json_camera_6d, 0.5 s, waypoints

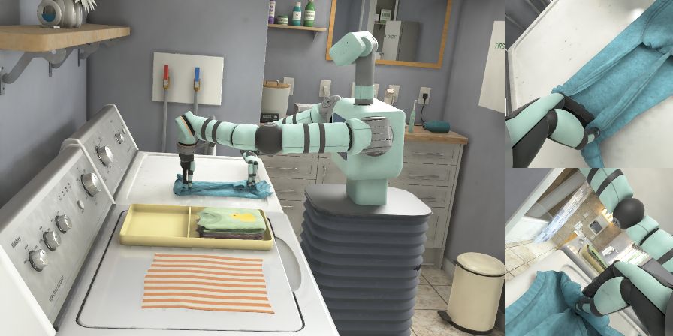R -3 52 1769, -8 99 -14, 2 -14 -99, 0, tips 12 29 106, 16 41 105, 6 42 107. L -205 59 1737, 5 98 -19, 27 -20 -94, 0, tips 14 -35 102, 18 -47 104, 3 -46 104. Base. Camera 529, 8 -96 -26
{"right": {"position": [-0.003, 0.052, 1.769], "rotation": [0.997, 0.081, 0.009, 0.021, -0.140, -0.990], "gripper": 0.000, "thumb": [0.012, 0.029, 0.106], "index": [0.016, 0.041, 0.105], "middle": [0.006, 0.042, 0.107]}, "left": {"position": [-0.205, 0.059, 1.737], "rotation": [0.961, 0.003, 0.277, 0.272, -0.198, -0.942], "gripper": 0.000, "thumb": [0.014, -0.035, 0.102], "index": [0.018, -0.047, 0.104], "middle": [0.003, -0.046, 0.104]}, "base": [0.000, 0.000, 0.000]}

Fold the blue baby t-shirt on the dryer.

{"right": {"position": [-0.003, 0.054, 1.773], "rotation": [0.997, 0.081, 0.010, 0.021, -0.141, -0.990], "gripper": 0.000, "thumb": [0.015, 0.052, 0.097], "index": [0.016, 0.028, 0.100], "middle": [0.005, 0.033, 0.102]}, "left": {"position": [-0.206, 0.062, 1.738], "rotation": [0.961, 0.005, 0.277, 0.272, -0.200, -0.941], "gripper": 0.000, "thumb": [0.015, -0.045, 0.098], "index": [0.017, -0.040, 0.102], "middle": [0.004, -0.044, 0.103]}, "base": [0.000, 0.000, 0.000]}
